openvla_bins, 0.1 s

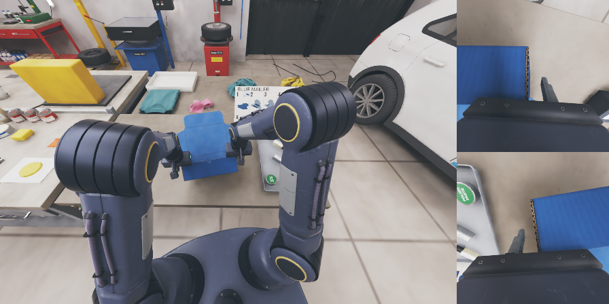R 41 38 733, -2 52 85, -99 10 -8, 34. L -212 76 709, -2 47 88, -99 9 -7, 34. Base. Camera 1588, 0 -63 -78

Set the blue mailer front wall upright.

149 125 129 122 138 141 158 120 125 120 124 139 143 75 128 128 128
